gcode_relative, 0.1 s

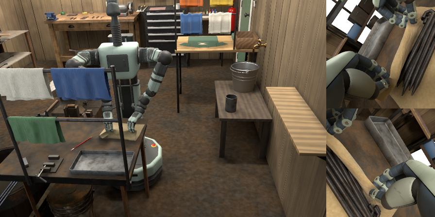R 486 -24 781, 3 0 -100, 99 12 3, 0, tips 14 35 103, 20 46 105, 3 46 105, -11 41 102. L 488 107 779, 17 -10 -98, -83 52 -20, 0, tips 13 -40 101, 19 -48 105, 4 -48 104, -11 -45 102. Base. Camera 1969 364 1724, -88 -3 -47, -1 100 -4

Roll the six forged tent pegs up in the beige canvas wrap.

T1 G91 G1 X-0.7 Y-0.2 Z-0.6 A0.2 B-0.3 C-0.1 S0.0
T2 G91 G1 X-0.9 Y0.5 Z0.2
